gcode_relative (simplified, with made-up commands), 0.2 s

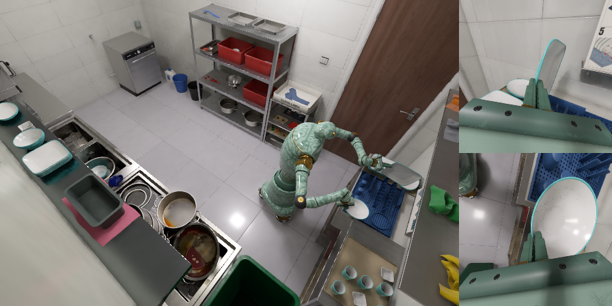R 479 -350 986, 35 19 -92, 85 34 40, 2. L 703 163 1056, 94 34 -8, 32 -93 -19, 3. Base. Camera 98 -1433 2499, -31 56 -76, 87 49 1

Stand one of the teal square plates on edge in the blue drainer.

T1 G91 G1 X0.0 Y0.0 Z0.0 A0.0 B0.0 C0.0 S0.0
T2 G91 G1 X1.9 Y4.0 Z-25.0 A-0.5 B-3.7 C-0.3 S0.0
